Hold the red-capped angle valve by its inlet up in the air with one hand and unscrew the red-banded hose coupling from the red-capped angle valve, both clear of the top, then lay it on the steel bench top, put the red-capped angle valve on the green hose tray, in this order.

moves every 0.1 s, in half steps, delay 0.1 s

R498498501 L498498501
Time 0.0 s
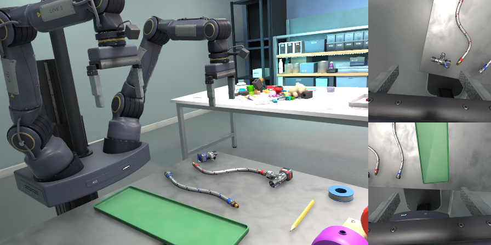C514 R457528423500600500435500424110e385474454 L526548488500600500435500424110e474480546

L500502494
L504506484498502499490
L513514467494504495500
L522522448493506492477
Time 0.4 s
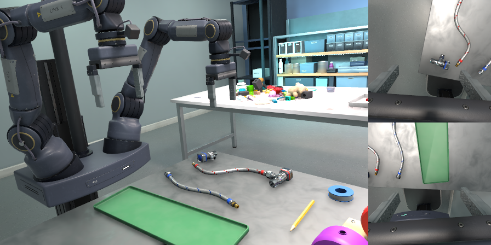C514 R457528423500600500435500424110e385474454 L528549484501600498434499425100e476481544

L532536424491508490500
L539548405488510489486
L543556398485510485500
L545560397483512484485
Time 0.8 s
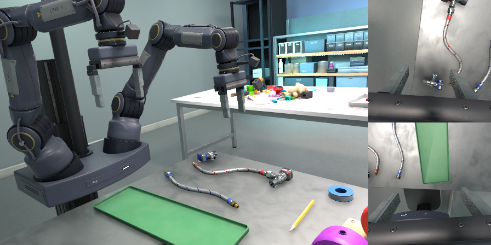C514 R457528423500600500435500424110e385474454 L536559466508599491429499429073e482488532

L544564402483514484500
L545570404483514484489
L538566414483512484500
L529558429485510485496
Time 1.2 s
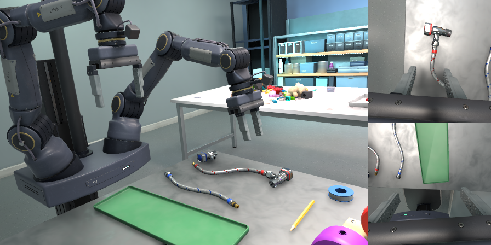C514 R457528423500600500435500424110e385474454 L545573446517596478423499436049e489499520

L521542450488508489500
L516530468491506490500
L509514487
hold
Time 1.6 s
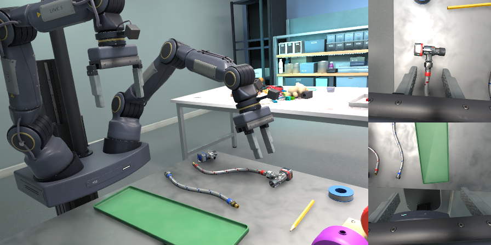C514 R457528423500600500435500424110e385474454 L548580438521593472420500440045e491505516

hold
L498498501
L498498501
L498500501500500500493
L500506500
L503514497
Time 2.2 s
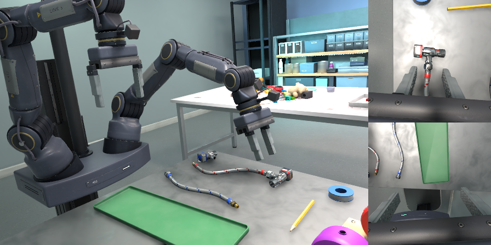C514 R457528423500600500435500424110e385474454 L548581438522593472420500440045e491505516

L505530496
L507544494
L505550496
L501546498
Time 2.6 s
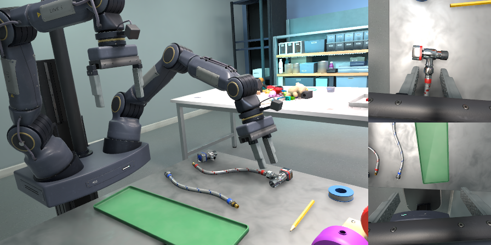C514 R457528423500600500435500424110e385474454 L550589436521594472420500440038e493510513

L498534501
L498520501
L498510501
hold
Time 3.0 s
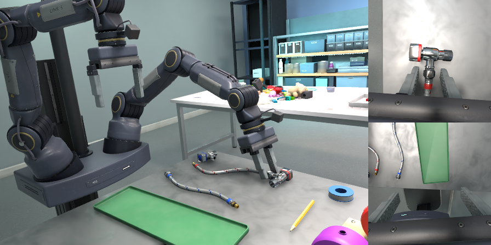C514 R457528423500600500435500424110e385474454 L550595436522593472420500440038e494512512

L499500502
hold
hold
L498498501
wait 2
L496498501
L496496501
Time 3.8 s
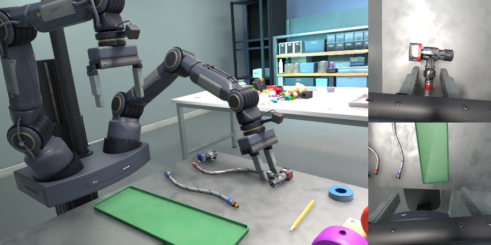C514 R457528423500600500435500424110e385474454 L550595436522593472420500440038e494512512

hold
hold
L498498501500498500462
hold
